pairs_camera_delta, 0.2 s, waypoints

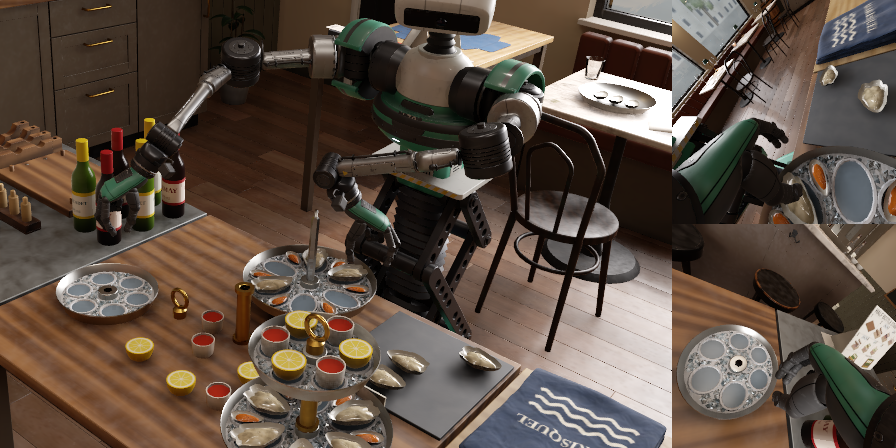R -475 8 1877, -9 88 47, -92 11 -38, 16, tips 15 31 124, 24 62 125, 7 62 125, -10 40 66, -21 39 60. L 72 74 1862, -9 88 46, -99 -6 -9, 63, tips 15 -8 124, 24 -86 126, 7 -86 125, -10 -40 66, -21 -39 59. Base. Camera 1061, 9 -88 -46

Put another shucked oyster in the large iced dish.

R: position x=+0 y=+0 z=+0 grip=+1 thumb thumb_x=+0 thumb_y=+0 thumb_z=+0 index index_x=+1 index_y=+0 index_z=+0 middle middle_x=+0 middle_y=+0 middle_z=+0 ring ring_x=+0 ring_y=+0 ring_z=+0 little little_x=+0 little_y=+0 little_z=+0 | L: position x=+45 y=+19 z=-29 rotation rx=+1.6 ry=-11.7 rz=-6.3 grip=+1 thumb thumb_x=+0 thumb_y=+0 thumb_z=+0 index index_x=-1 index_y=-1 index_z=+0 middle middle_x=+0 middle_y=+0 middle_z=+0 ring ring_x=+0 ring_y=+0 ring_z=+0 little little_x=+0 little_y=+0 little_z=+0 | base forward=+0 left=+0 turn_left=+0.0
